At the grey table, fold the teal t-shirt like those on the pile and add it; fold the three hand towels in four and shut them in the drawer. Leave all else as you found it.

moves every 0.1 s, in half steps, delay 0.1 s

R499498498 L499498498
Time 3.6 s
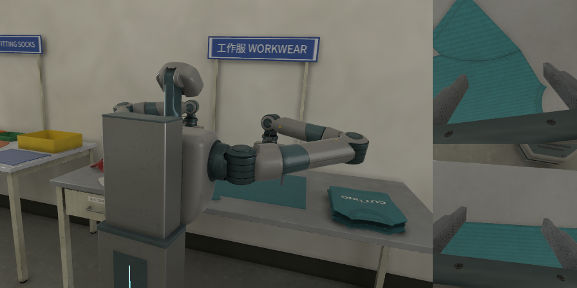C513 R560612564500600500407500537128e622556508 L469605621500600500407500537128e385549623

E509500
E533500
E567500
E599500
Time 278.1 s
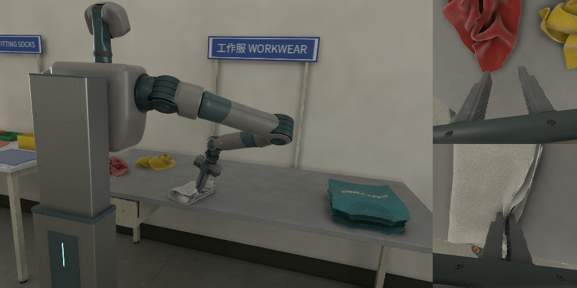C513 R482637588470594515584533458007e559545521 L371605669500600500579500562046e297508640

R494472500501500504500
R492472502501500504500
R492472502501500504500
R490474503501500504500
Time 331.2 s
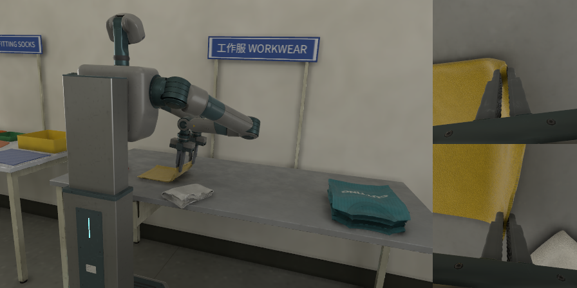C513 R452627637489599504594511468007e540558610 L466627679489599504594511469011e395527681

R456464513495500485500e439486583 L456464513493500485500e426474537
R450464515495500483500e429486588 L450466515495500483500
R444466517495500483500e421482591 L444466517495500483500
R443470517493500483500 L443468517493500483500
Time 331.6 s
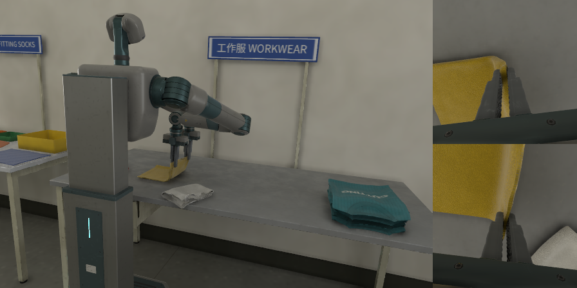C513 R444621640498600501595502468007e528556625 L459621681499600501595502468010e380522688

R441474518492500481500 L440474516493500483500
R440480516492500481500e406472583 L441480518493500483500
R438488517494500481500e401462582 L439490519494500481500
R441498518494500479500e399464574 L441498518492500480500
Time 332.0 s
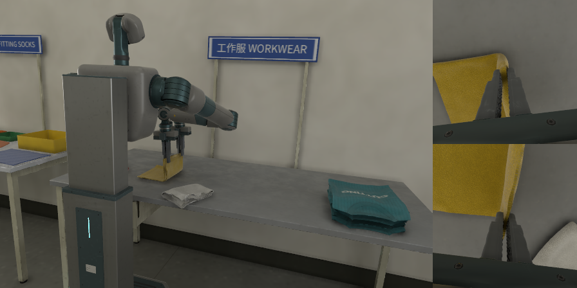C513 R434617643509600497594491468007e512552639 L449617685509600497594491468010e363521692

R441506518494500479500e395466567 L441506518492500480500
R441512518494500479500e393466560 L441512518492500480500
R444518517494500479500e394472551 L443518517494500479500
R446522516494500479500e394472544 L444522517494500479500
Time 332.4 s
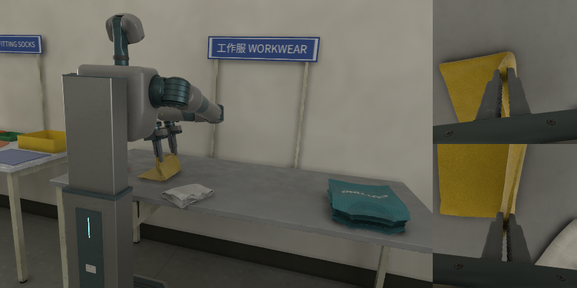C513 R424619647521597493592477469007e494546650 L439619688521597493592478469010e344525694

R450524515494500481500e398474537 L450526515494500481500
R454524514494500481500e406482528 L454526514494500481500
R460526512495500483500 L460528512495500483500
R464528511496500487500 L463528509495500485500
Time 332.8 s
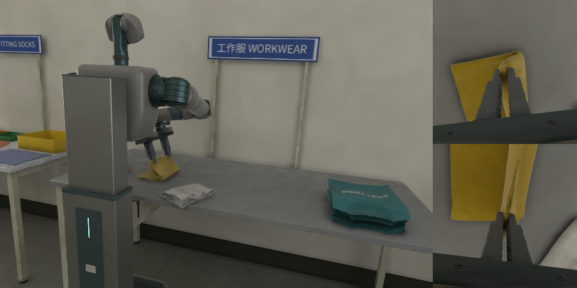C513 R416624650533594489589466470007e477543655 L430624691532594489589466470010e329531692

R467530508497500489500 L467530508496500487500
R471532507497500490500 L471530509497500489500
R475532506497500490500 L475532508497500490500
R476532505497500490500 L477532507497500490500
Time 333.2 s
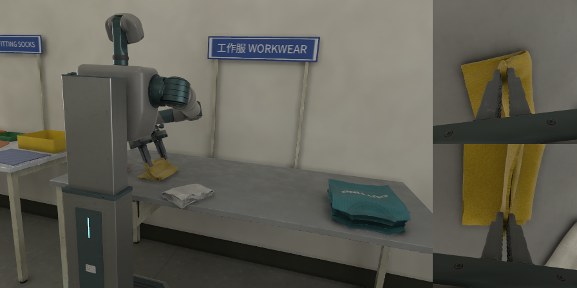C513 R411630651539591486586459470007e466547656 L425630693539591487586459471010e321536690

R481528506498500492500 L481530506498500492500
R485526505498500492500 L483526505498498492500
R488524502498498494500 L486524502498500494500
R490520501498498494500 L490520501498500494500
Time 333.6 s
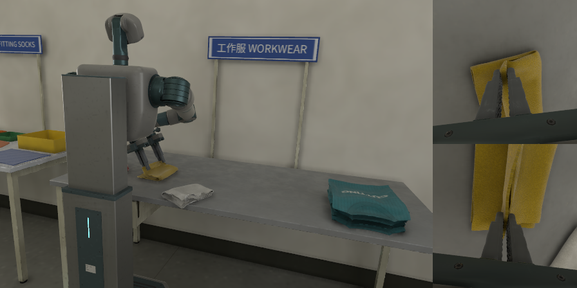C513 R407635652543589485584454472007e459550655 L422635694543589485584454472010e316541688

R494512500 L494512500
hold
hold
hold
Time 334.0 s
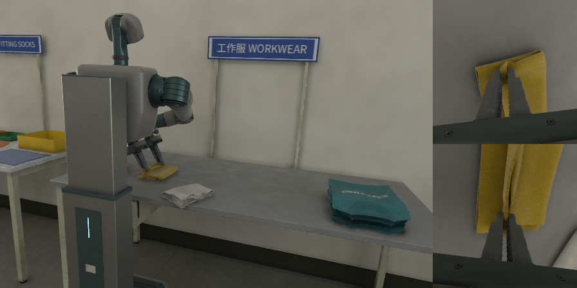C513 R406637653544588485584453472007e457551654 L421637694545588485584453472010e315543687

hold
hold
R501498498 L503498497
R503498497 L505496496
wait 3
